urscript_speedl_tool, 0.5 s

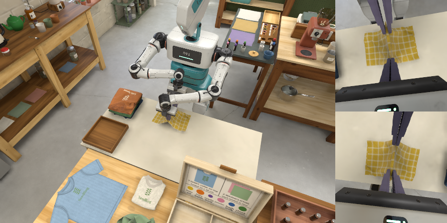R 52 1133 1001, -9 97 -23, -93 0 38, 9. L 7 1134 895, 10 96 25, 92 0 -38, 2. Base. Camera 2018, 0 76 64, 100 0 0

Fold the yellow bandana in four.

speedl(in_tool([0.017, 0.000, -0.065, 0.00, 0.00, 0.00]), a=5) # right
rq_move(244) # right
speedl(in_tool([0.018, 0.000, -0.066, 0.00, 0.00, 0.00]), a=5) # left
rq_move(255) # left
set_base([0.000, 0.000, 0.000])
